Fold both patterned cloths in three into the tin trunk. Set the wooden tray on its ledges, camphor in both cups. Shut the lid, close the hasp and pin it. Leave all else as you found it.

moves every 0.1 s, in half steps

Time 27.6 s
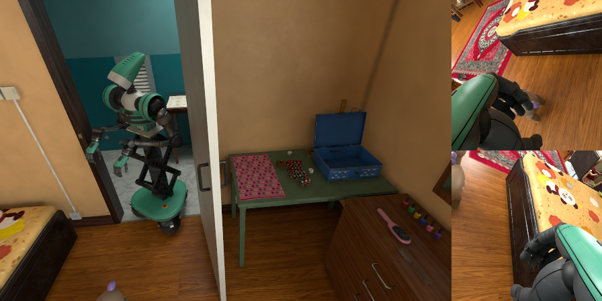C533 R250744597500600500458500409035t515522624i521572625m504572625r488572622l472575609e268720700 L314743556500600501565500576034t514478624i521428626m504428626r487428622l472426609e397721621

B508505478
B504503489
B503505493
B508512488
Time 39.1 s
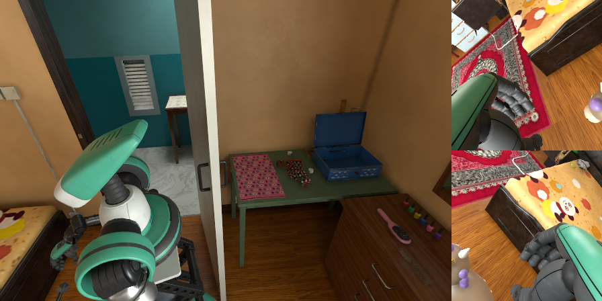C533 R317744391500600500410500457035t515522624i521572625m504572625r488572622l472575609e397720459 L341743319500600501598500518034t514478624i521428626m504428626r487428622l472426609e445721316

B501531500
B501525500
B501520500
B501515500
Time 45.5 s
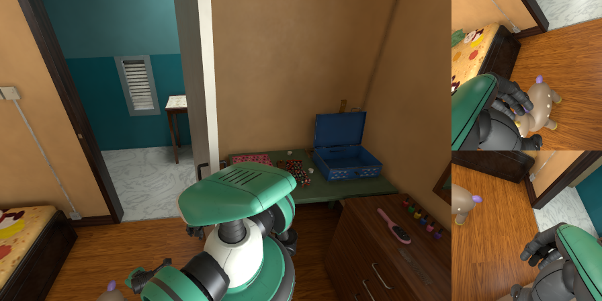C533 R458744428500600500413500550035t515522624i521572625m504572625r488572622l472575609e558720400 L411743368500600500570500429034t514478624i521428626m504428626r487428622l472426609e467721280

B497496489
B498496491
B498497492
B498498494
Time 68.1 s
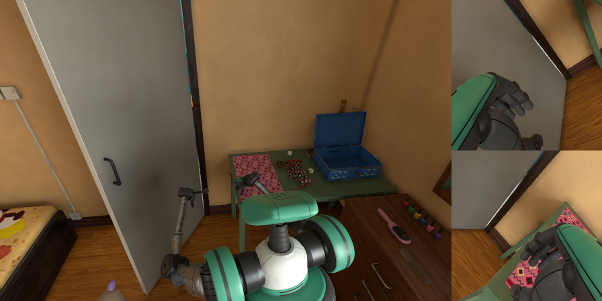C533 R513746510497600507459493591035t515522624i521572625m504572625r488572622l472575609e586739436 L443746489500600508515508402035t515478624i521428626m504428625r488428622l473425609e441733381

R439510551e476442539 L483512572502504501500
R458506536502500501500e482456526 L489508551
R478502517e490478514 L495502524
Re499494504 L498502506
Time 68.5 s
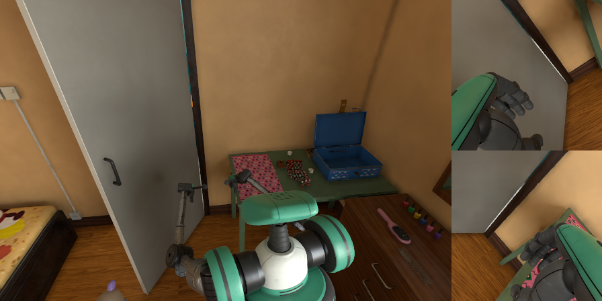C533 R506748516498600507459493591035t515522624i521572625m504572625r488572622l472575609e581729442 L441747498500600508514508401035t515478624i521428626m504428625r488428622l473425609e445728390

L500500500
R500498500 L502500501500500500500
hold
hold
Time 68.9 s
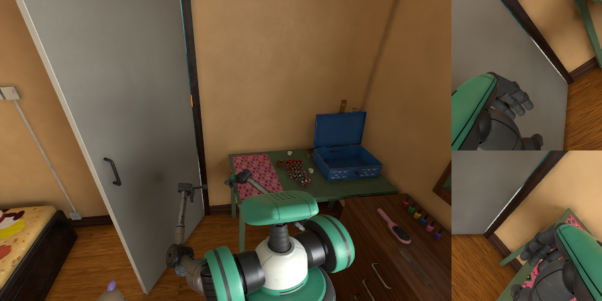C533 R506748516497600507459492591035t515522624i521572625m504572625r488572622l472575609e582729442 L441747498500600509514509401035t515478624i521428626m504428625r488428622l473425609e445728390

hold
B502499499
B504497498
B507495498
B510493498
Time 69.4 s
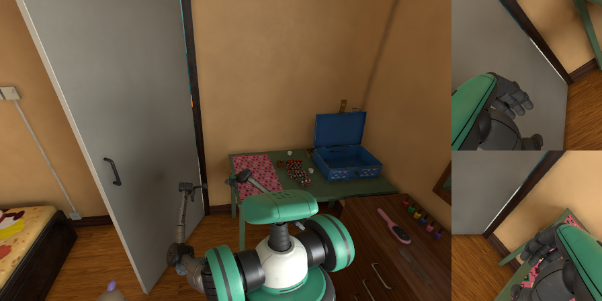C533 R507747518497600508460492591035t515522624i521572625m504572625r488572622l472575609e583729444 L443747500500600509514509401035t515478624i521428626m504428625r488428622l473425609e446728392

B514491497
B517488495
B520486494
B522484494
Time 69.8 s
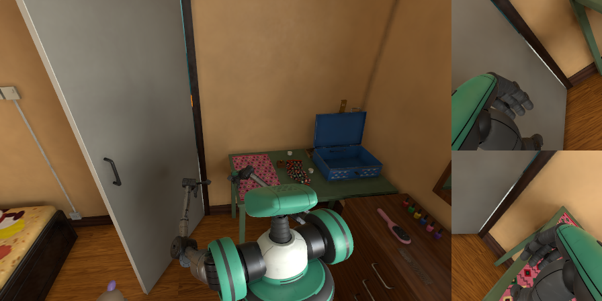C533 R511747526497600508461492592035t515522624i521572625m504572625r488572622l472575609e586729451 L447747509500600509512509401035t515478624i521428626m504428625r488428622l473425609e449728401

B525483494
B527481493
B530480492
B531478492
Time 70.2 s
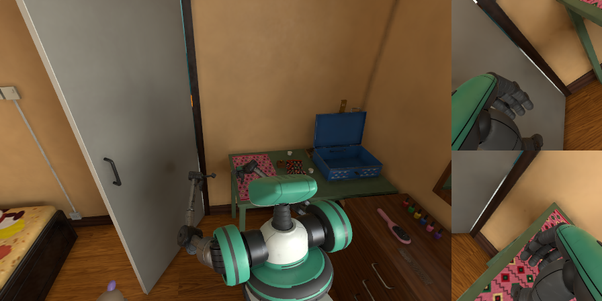C533 R518747540497600508463492592035t515522624i521572625m504572625r488572622l472575609e592729464 L454747524500600509510509401035t515478624i521428626m504428625r488428622l473425609e453728416

B533477492
B535476491
B537475490
B537474490
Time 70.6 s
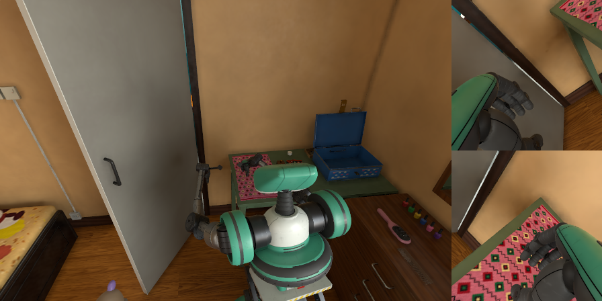C533 R528747558497600508465492593035t515522624i521572625m504572625r488572622l472575609e600729479 L463747544500600509508509401035t515478624i521428626m504428625r488428622l473425609e460728436

L500500500 B538474490
B538474490
B539473490
B539473490
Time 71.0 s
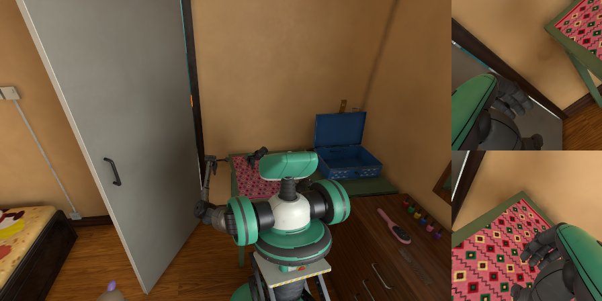C533 R540747577498600508468492594035t515522624i521572625m504572625r488572622l472575609e609729496 L474747564500600509505509400035t515478624i521428626m504428625r488428622l473425609e468728457

B539473490
B537473490
B537474490
B536475490
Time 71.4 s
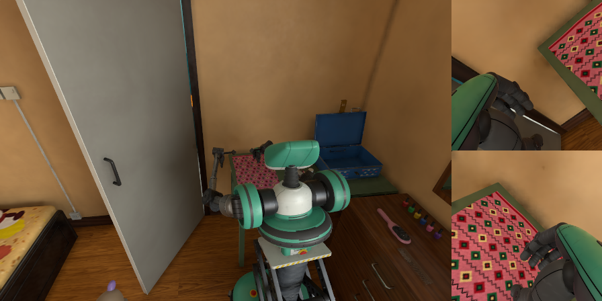C533 R552748596498600508470492595035t515522624i521572625m504572625r488572622l472575609e619729513 L486747585501600508502508400035t515478624i521428626m504428625r488428622l473425609e477728477

B535476491
B533477492
B532478492
B530480492
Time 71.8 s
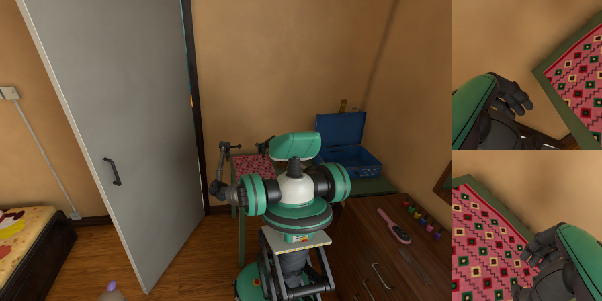C533 R562748610498600508473492596035t515522624i521572625m504572625r488572622l472575609e628729528 L496748601501600508500508400035t515478624i521428626m504428625r488428622l473425609e485728496

B527481493
B525483493
B522484494
B520487495
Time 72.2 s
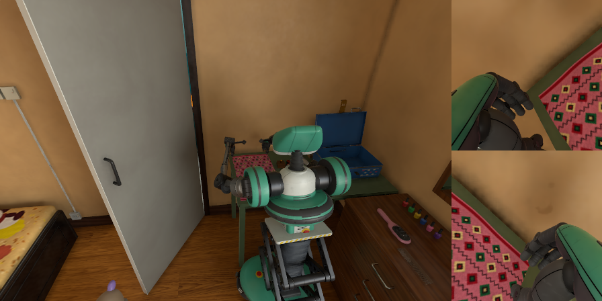C533 R572748624498600508475492596035t515522624i521572625m504572625r488572622l472575609e635729538 L506747617501600508497509400035t515478624i521428626m504428625r488428622l473425609e491728509

B517488496
B514491496
B510492497
B507495498
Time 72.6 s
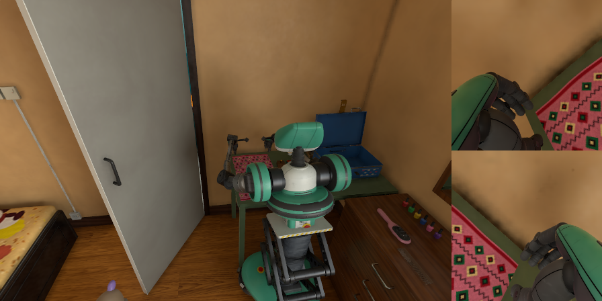C533 R577748631498600508476492597035t515522624i521572625m504572625r488572622l472575609e639729544 L511748624501600508496508400035t515478624i521428626m504428625r488428622l473425609e495728517

B505497499
hold
hold
hold
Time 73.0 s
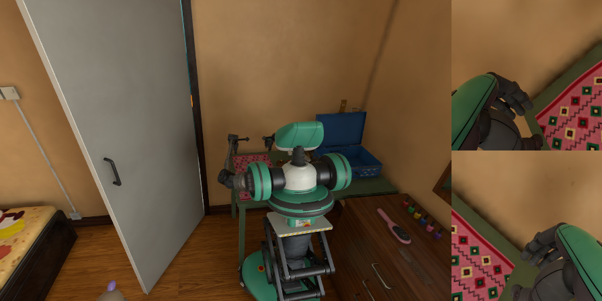C533 R578748632498600508476492597035t515522624i521572625m504572625r488572622l472575609e640729546 L511748626501600508496508400035t515478624i521428626m504428625r488428622l473425609e496728519

hold
hold
hold
R497514512498500499500 L499514512498500499500
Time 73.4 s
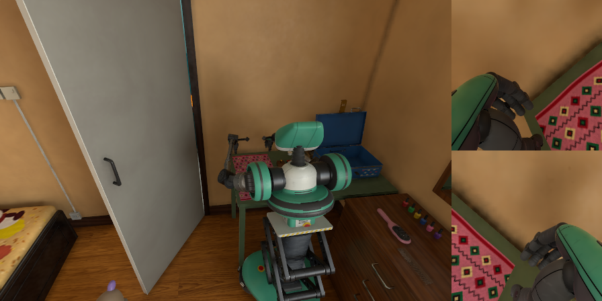C533 R578748632498600508476492597035t515522624i521572625m504572625r488572622l472575609e640729546 L511748626501600508496509400035t515478624i521428626m504428625r488428622l473425609e496728519

R491530524496500499500 L499532525496500501500
R486554542492502498500 L500554544491502502500
R483566551492502498500 L498566556491502502500
R485560546492502498500 L498560549491502502500
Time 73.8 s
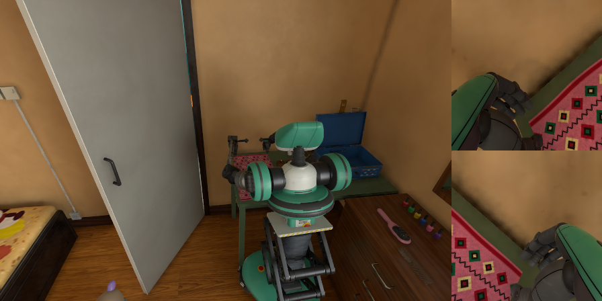C533 R575759641500600502477498597035t515522624i521572625m504572625r488572622l472575609e632725548 L511759635501600502495502400035t515478624i521428626m504428625r488428622l473425609e503724525

R490542533 L499542533495500503500
R495520517 L499518516
R498506506500500500500
L500498500
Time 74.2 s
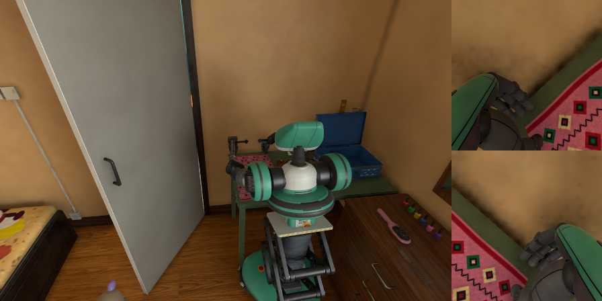C533 R574763644500600500477500597035t515522624i521572625m504572625r488572622l472575609e626720549 L511763638500600500495500400035t515478624i521428626m504428625r488428622l473425609e508719530

L500500500500500500500
hold
hold
hold
hold
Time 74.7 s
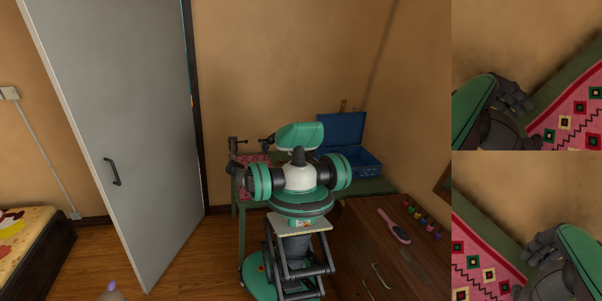C533 R574764644500600500477500597035t515522624i521572625m504572625r488572622l472575609e626720549 L511763638500600500495500400035t515478624i521428626m504428625r488428622l473425609e508719530

L499500498
hold
L499498498
hold
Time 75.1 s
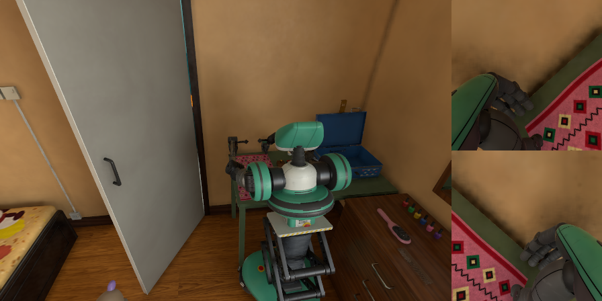C533 R574764644500600500477500597035t515522624i521572625m504572625r488572622l472575609e626720549 L511763638500600500495500400035t515478624i521428626m504428625r488428622l473425609e508720529

hold
hold
R499504498 L504504499
R497512497 L508514500
R494516498 L510520501
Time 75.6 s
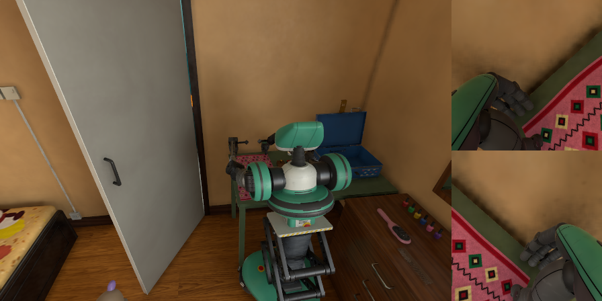C533 R573765643500600500477500597035t515522624i521572625m504572625r488572622l472575609e626721549 L512765638500600500495500400035t515478624i521428626m504428625r488428622l473425609e508720529

R496516499 L506518500
R498512499 L504512499
R499510498 L501510498
R498508499 L500510500
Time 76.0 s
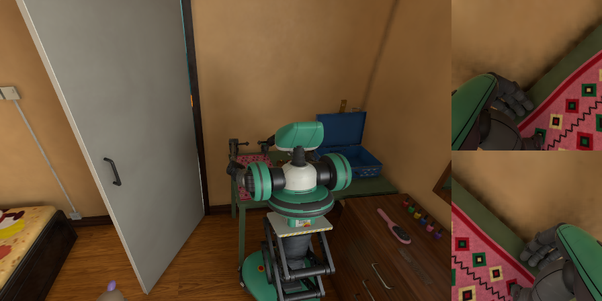C533 R573768643500600500477500597035t515522624i521572625m504572625r488572622l472575609e625721548 L512768638500600500495500400035t515478624i521428626m504428625r488428622l473425609e509721529

R500508500 L500510500
R500508500 L500512500
R500510500
R500512500
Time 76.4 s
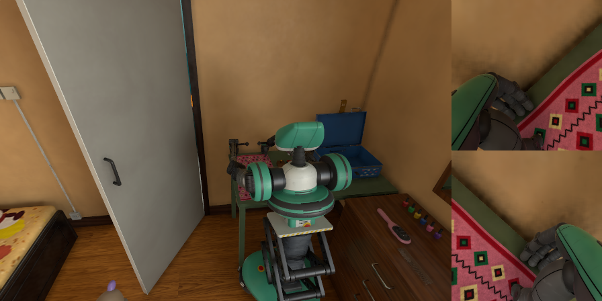C533 R573769643500600500477500597034t515523624i521572625m504572625r488572622l472575609e624721548 L512768638500600501495501400035t515479624i521428625m504428625r488428622l473425609e510720530

R500514500
Rt501499500 L500514500
R501514502
hold
Rt501498501
Rt502498501
hold
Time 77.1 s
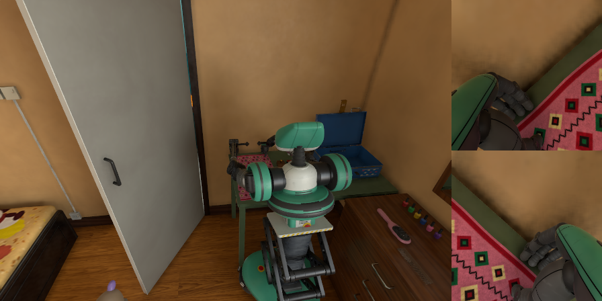C533 R573769643500600500477500597035t514522624i521572625m504572625r488572622l472575609e624721548 L512768638500600501495501400035t515478624i521428625m504428625r488428622l473425609e510720530

hold
hold
R501514502496502501500 L500514500496500501500t500500501
R501514502494502500500
hold
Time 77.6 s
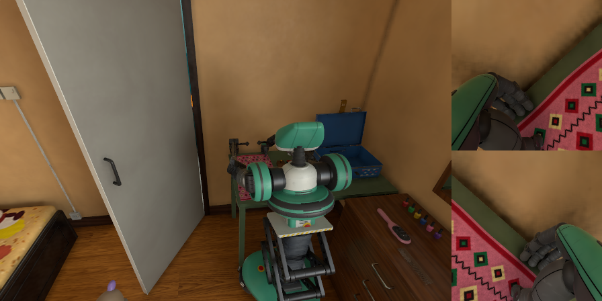C533 R573769643500600498477502597035t515522625i521571625m504571625r488572622l472575609e623719549 L512768638500600500495500400035t515478625i521428625m504428625r488428622l473425609e510720530

Rt502498500
Rt502498500m500501500 Lt501500500
hold
Li501501500
Rt502499500
Rt500504500i500496500m500495500r500495500l500495500 Lt500494500i500505500m500505500r500505500l500504500
Rt500505500
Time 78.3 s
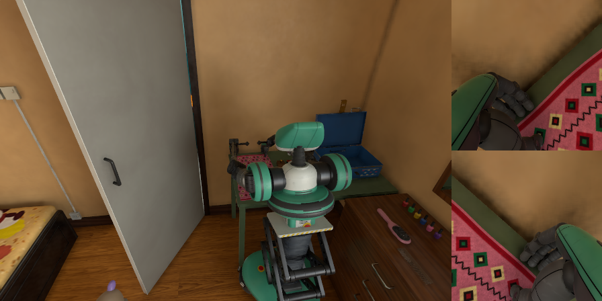C533 R573769643500600498477502597033t515522624i521571625m504569625r488570622l472572609e623719549 L512768638500600500495500400032t515477625i521429626m504431625r488431622l473428609e510720530

Ri500495500m500495500r500495500l500495500 Lt500493500i500506500m500505500r500505500l500505500
R502512499499500498500t500505500i500495500m500495500r500495500l500495500 Lt500493500i500506500m500505500r500505500l500505500
Rt500504500i500494500m500495500r500495500l500495500 Lt501493499i500506500m500505500r500505500l500505500
R502514501498500499500t500505500i500494500m500495500r500495500l500495500 Lt501492499i500507500m500505500r500505500l500505500
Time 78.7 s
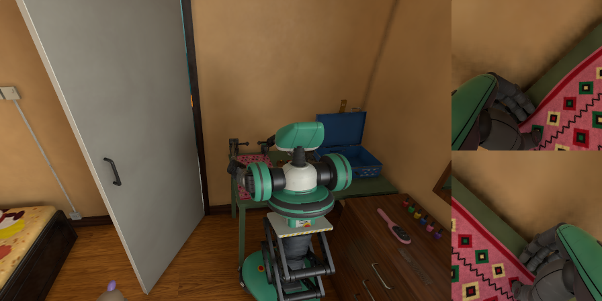C533 R573769643500600499477501597024t515527624i521568626m504563625r488563622l472566609e623720548 L513768638500600500495500400020t515471625i521434626m504437625r488437622l473434609e510720530

Rt500505500i500493499m500495500r500495500l500495500 Lt501493499i500507499m500505500r500505500l500506500
Rt500505500i500492499m500495500r500495500l500495500 L499514498t500495500i500508499m500505500r500505500l500506500
Rt500505500m500495500r500494500l500495500 Lt500496500i500508499m500506500r500505500l500506500
Rt500505500i500495500m500495500r500494500l500495500 L499514498t500496500i500507500m500506500r500505500l500506500
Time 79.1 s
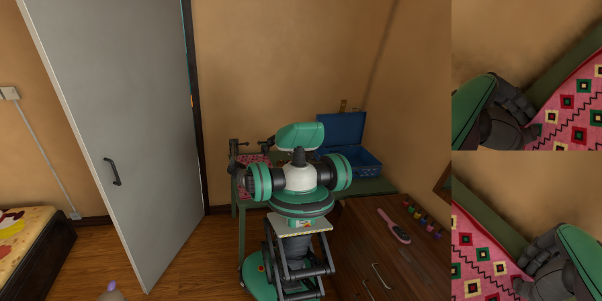C533 R573769643500600498477502597012t515531625i521560625m504557625r488556622l472559609e623719548 L513768638500600500495500400006t515464624i521442625m504444626r488443622l473441610e510720530

R502514501t500506500i500496500m500495500r500494500l500495500 Lt500496500i500505500m500506500r500505500l500506500
Rt500502500i500495500m500495500r500494500l500495500 L498516501t500495500i500506500m500506500r500505500l500506500
Ri500495500m500495500r500494500l500495500 Lt500495500i500507500m500506500r500505500l500506500
R501516502i500495500m500494500l500495500 Lt500494500i500508499r500505500l500505500
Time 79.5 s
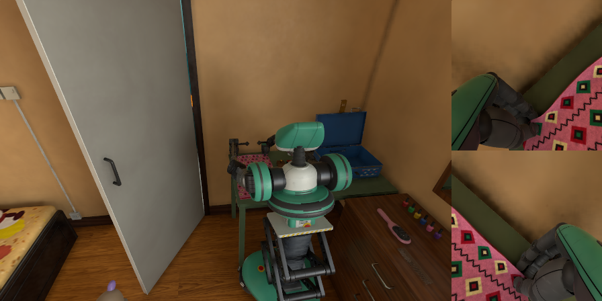C533 R573769643500600498477502597005t515533625i521555625m504551626r487550622l472553609e623719548 L512768638500600500495500400000t515462625i522446626m504449626r488449622l472448610e510719530

Ri500495500l500495500 Lt500493498i499505498m500503498r500504500
Ri500495499 Lt501484494i498510496m500506497
Rt500503500i500496499 L498516499t502476490i498514495m501508496
Rt501512497i499496498m500497498 Lt503474489i499516494m501509496
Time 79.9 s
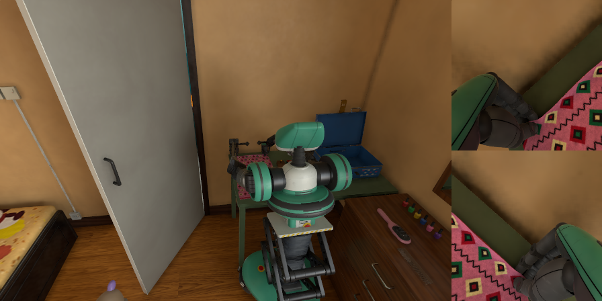C533 R572769643500600498477502597000t515533625i521549625m504547626r487548622l472549609e623719548 L512768638500600500495500400000t515461625i521449626m504450626r488453622l473451610e510719530

Rt502521493i499493497m500495497 Li499515494
Rt503527490i499489495m501493496 Lt503473489m501509496
Rt503525490
hold
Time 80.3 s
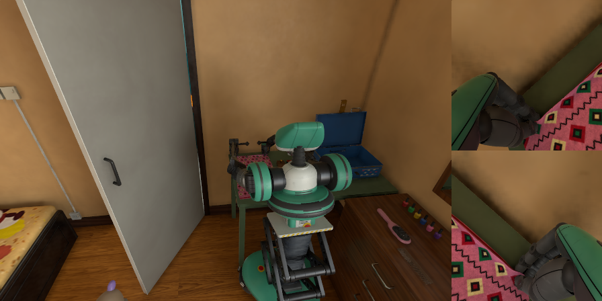C533 R573769643500600498477502597000t515536624i522549625m505547626r487548622l472549609e623719548 L512768638500600500495500400000t515460625i524450625m505451626r488453622l473451610e510719530

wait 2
R501502502 L498504499
R502488501 L498490499
R501466502 L498468499
R502448501 L500446500m500509495
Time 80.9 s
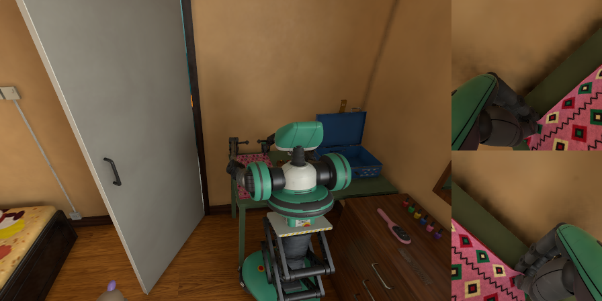C533 R572767644500600498477502597000t515536624i522549625m505548626r487548622l472549609e624719549 L512766638500600499495499400000t515460625i524450625m505451626r488453622l473451610e509720530

R502448499 L501446498
R501464496 L499464498
R501484498 L498484499i496514494
hold
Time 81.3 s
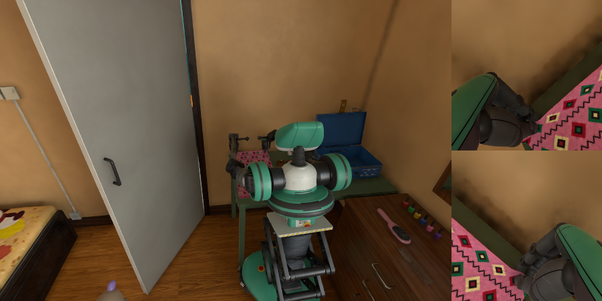C533 R573758643500600498477502597000t515536624i522549625m505548626r487548622l472549609e625718550 L512757638500600499495499400000t514460625i522450626m503451626r488453622l473451610e508717530

hold
R502500501
hold
hold
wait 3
